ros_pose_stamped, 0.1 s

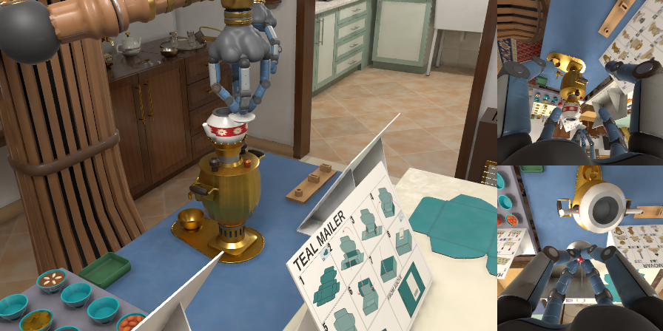R 682 -60 1147, 1 0 -100, 72 70 0, 10, tips 0 -14 178, 15 0 178, 0 15 179, -15 0 178. L 502 269 1140, 18 -33 -93, 32 91 -27, 130, tips 0 75 179, 74 0 179, 0 -74 179, -74 0 179. Base. Camera 1265 -900 1504, -50 74 -45, 83 55 -2
right_pose: {position: {x: 0.6817, y: -0.0603, z: 1.1472}, orientation: {x: 0.390, y: 0.921, z: 0.000, w: 0.005}}
right_gripper: {position: 0.0100}
right_thumb: {thumb_x: 0.0000, thumb_y: -0.0142, thumb_z: 0.1783}
right_index: {index_x: 0.0154, index_y: 0.0000, index_z: 0.1779}
right_middle: {middle_x: 0.0001, middle_y: 0.0154, middle_z: 0.1786}
right_ring: {ring_x: -0.0146, ring_y: -0.0001, ring_z: 0.1779}
left_pose: {position: {x: 0.5024, y: 0.2694, z: 1.1398}, orientation: {x: 0.146, y: 0.970, z: -0.154, w: 0.115}}
left_gripper: {position: 0.1295}
left_thumb: {thumb_x: 0.0000, thumb_y: 0.0748, thumb_z: 0.1788}
left_index: {index_x: 0.0744, index_y: 0.0001, index_z: 0.1786}
left_middle: {middle_x: -0.0001, middle_y: -0.0743, middle_z: 0.1786}
left_ring: {ring_x: -0.0744, ring_y: -0.0002, ring_z: 0.1788}
base: {forward: 0.0000, left: 0.0000, turn_left: 0.000}

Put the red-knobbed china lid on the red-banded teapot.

right_pose: {position: {x: 0.6407, y: -0.0352, z: 1.1669}, orientation: {x: 0.389, y: 0.921, z: 0.000, w: -0.001}}
right_gripper: {position: 0.0000}
right_thumb: {thumb_x: 0.0000, thumb_y: -0.0025, thumb_z: 0.1716}
right_index: {index_x: 0.0012, index_y: -0.0004, index_z: 0.1698}
right_middle: {middle_x: 0.0010, middle_y: -0.0028, middle_z: 0.1677}
right_ring: {ring_x: 0.0006, ring_y: 0.0008, ring_z: 0.1691}
left_pose: {position: {x: 0.5020, y: 0.2694, z: 1.1397}, orientation: {x: 0.146, y: 0.971, z: -0.153, w: 0.115}}
left_gripper: {position: 0.1297}
left_thumb: {thumb_x: 0.0000, thumb_y: 0.0750, thumb_z: 0.1788}
left_index: {index_x: 0.0752, index_y: 0.0001, index_z: 0.1785}
left_middle: {middle_x: -0.0001, middle_y: -0.0743, middle_z: 0.1785}
left_ring: {ring_x: -0.0743, ring_y: -0.0002, ring_z: 0.1787}
